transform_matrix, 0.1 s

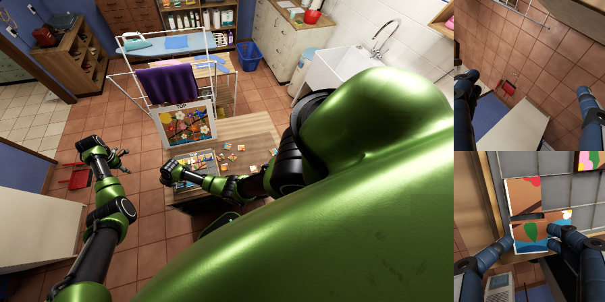R 480 35 70, -8 -19 -98, -39 -90 21, 43, tips 0 -30 145, 12 31 146, -12 31 146. L 727 221 213, 48 0 -88, -88 0 -48, 126, tips 0 75 145, 12 -74 147, -12 -74 147. Base. Head -37 61. Camera 88 -38 987, 38 -29 -88, -60 -80 0
right matrix: 0.918 -0.389 -0.077 0.480 -0.397 -0.898 -0.190 0.035 0.005 0.205 -0.979 0.070; gripper: 0.043; thumb: 0.000 -0.030 0.145; index: 0.012 0.031 0.146; middle: -0.012 0.031 0.146
left matrix: -0.001 -0.879 0.477 0.727 -1.000 0.000 -0.001 0.221 0.001 -0.477 -0.879 0.213; gripper: 0.126; thumb: 0.000 0.075 0.145; index: 0.012 -0.074 0.147; middle: -0.012 -0.074 0.147
base: 0.000 0.000 0.000
head: -0.641 1.069

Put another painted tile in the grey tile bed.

right matrix: 0.918 -0.387 -0.088 0.481 -0.397 -0.895 -0.204 0.035 0.000 0.223 -0.975 0.056; gripper: 0.028; thumb: 0.000 -0.020 0.144; index: 0.012 0.023 0.145; middle: -0.012 0.023 0.145
left matrix: -0.001 -0.878 0.478 0.727 -1.000 0.001 0.000 0.221 0.000 -0.478 -0.878 0.214
head: -0.640 1.068
